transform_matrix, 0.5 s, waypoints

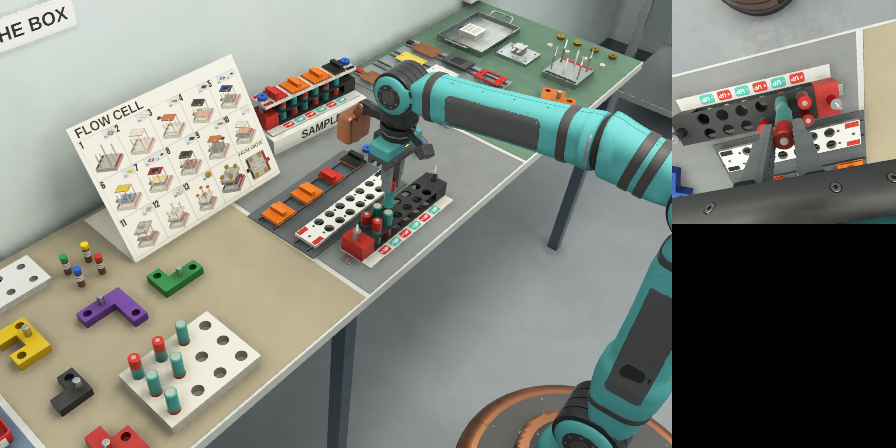R 573 191 157, 0 1 -100, -30 95 1, 20. Camera -273 859 1030, 62 -40 -68, -51 -86 3
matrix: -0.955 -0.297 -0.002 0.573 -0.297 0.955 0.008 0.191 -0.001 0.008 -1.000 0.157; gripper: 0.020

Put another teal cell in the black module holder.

matrix: -0.955 -0.297 0.001 0.586 -0.297 0.955 0.000 0.153 -0.001 0.000 -1.000 0.111; gripper: 0.012
